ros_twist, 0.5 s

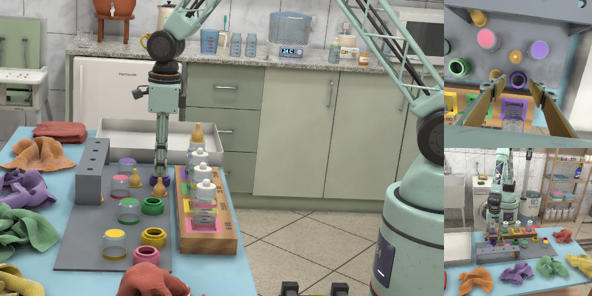R 726 -252 70, 0 0 -100, -1 -100 0, 70. Base. Camera 732 1453 683, -10 -95 -31, -99 8 8

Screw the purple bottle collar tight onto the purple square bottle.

twist: {linear: {x: -0.002, y: -0.001, z: -0.064}, angular: {x: 0.00, y: 0.00, z: 0.00}}
gripper: {position: 0.070}
cmd_vel: {linear: {x: 0.000, y: 0.000}, angular: {z: 0.000}}
